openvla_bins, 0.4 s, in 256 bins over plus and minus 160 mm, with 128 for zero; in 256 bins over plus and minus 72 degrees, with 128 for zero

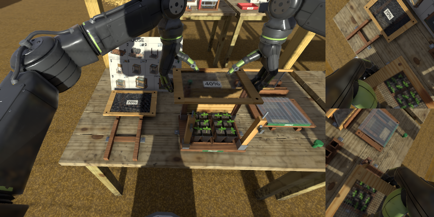R 266 -101 507, -56 54 63, 83 44 36, 78, tips 15 0 124, 21 94 125, 4 93 126, -12 94 122, -28 95 107. L 72 -106 507, 69 50 53, 73 -50 -47, 78, tips 15 0 124, 21 -94 125, 4 -93 126, -13 -94 122, -27 -95 107. Base. Head 2 48. Camera 609, 0 -67 -74

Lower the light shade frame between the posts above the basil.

163 143 131 127 128 128 207 128 128 128 128 128 128 128 128 128 128 128 128 128 128 128 163 142 132 128 128 128 207 128 128 128 128 128 128 128 128 128 128 128 128 128 129 128 128 128 128 128 128
